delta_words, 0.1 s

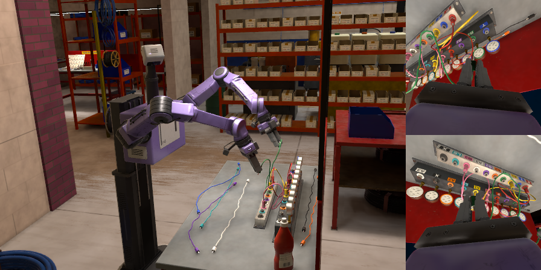R 207 655 1646, 43 90 -6, -19 16 97, 13. L 339 626 1898, 44 87 -23, 80 -26 55, 13. Base. Camera 859, -1 29 96, 100 5 0

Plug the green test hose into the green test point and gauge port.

R right 29 up 4 away 65 tipaway 4 cw 4 tipright 9 close 13 L right 42 down 1 away 11 tipnear 10 ccw 7 tipright 2 close 13 B500500500
